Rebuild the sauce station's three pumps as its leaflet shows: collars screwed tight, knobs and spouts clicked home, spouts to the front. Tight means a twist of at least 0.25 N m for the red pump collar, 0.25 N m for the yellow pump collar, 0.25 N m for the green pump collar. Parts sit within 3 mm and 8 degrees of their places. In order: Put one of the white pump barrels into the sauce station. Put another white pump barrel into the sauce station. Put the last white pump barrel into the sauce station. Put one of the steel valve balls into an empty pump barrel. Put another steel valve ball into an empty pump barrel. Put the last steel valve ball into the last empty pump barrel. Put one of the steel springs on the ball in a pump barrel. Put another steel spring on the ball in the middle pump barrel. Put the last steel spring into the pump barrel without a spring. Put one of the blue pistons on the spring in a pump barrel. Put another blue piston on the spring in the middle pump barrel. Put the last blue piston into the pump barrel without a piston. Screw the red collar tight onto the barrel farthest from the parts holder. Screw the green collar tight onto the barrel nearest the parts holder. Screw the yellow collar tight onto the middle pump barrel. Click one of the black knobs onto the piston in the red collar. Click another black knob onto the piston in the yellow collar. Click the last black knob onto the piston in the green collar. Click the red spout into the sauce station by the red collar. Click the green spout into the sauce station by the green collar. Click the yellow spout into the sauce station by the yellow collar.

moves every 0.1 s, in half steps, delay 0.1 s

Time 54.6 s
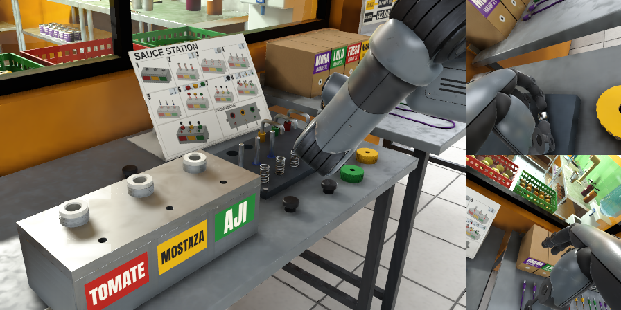C525 R588517586500600499453501588096t517487622i529606623m506607625r482607621e666531563 L573631549500600500493500400007t517470608i525437608m506456571r487459563e542583440

L500498500
hold
hold
hold
Lt500499500i500501501m500500504r500501504
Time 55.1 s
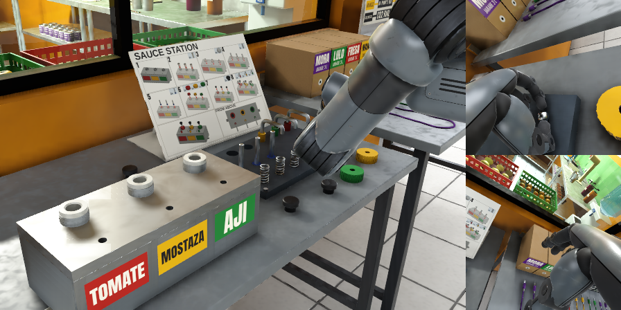C525 R588517586500600499453501588096t517487622i529606623m506607625r482607621e666531563 L573631549500600500493500400007t517470608i525437608m506456571r487459563e542583440

Lt500496500i500504501
Li500505500m500500504
Li500505500
L499496499t500501499i500501499
L496480496i500501499m500500498r500500498
